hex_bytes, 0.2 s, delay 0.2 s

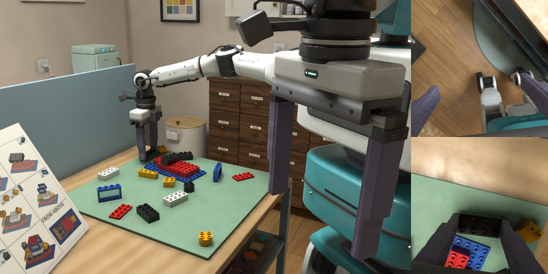R -200 478 1208, 0 100 0, 42 0 91, 62. L 121 209 359, 0 100 0, -42 0 91, 128. Base. Camera 1354, 0 33 94, 100 0 0

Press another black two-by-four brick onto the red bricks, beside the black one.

6737896FA7FF80889396A800800800800800800000800800800
